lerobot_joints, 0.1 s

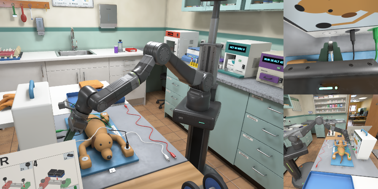R joints 23 69 42 -11 41 20, 774 -406 71, 40 -30 -87, -61 -80 0, 11. Torso joints 495. Base. Camera 1307 224 583, -83 -42 -35, -46 89 2
{"j1.pos": 23.3, "j2.pos": 68.7, "j3.pos": 41.9, "j4.pos": -10.7, "j5.pos": 40.7, "j6.pos": 20.4, "grip.pos": 10, "t1.pos": 495.2, "forward.pos": 0.0, "left.pos": 0.0, "turn_left.pos": 0.0}

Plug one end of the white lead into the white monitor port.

{"j1.pos": 23.4, "j2.pos": 69.9, "j3.pos": 39.3, "j4.pos": -10.4, "j5.pos": 42.0, "j6.pos": 19.8, "grip.pos": 0, "t1.pos": 495.2, "forward.pos": 0.1, "left.pos": -0.1, "turn_left.pos": 0.0}
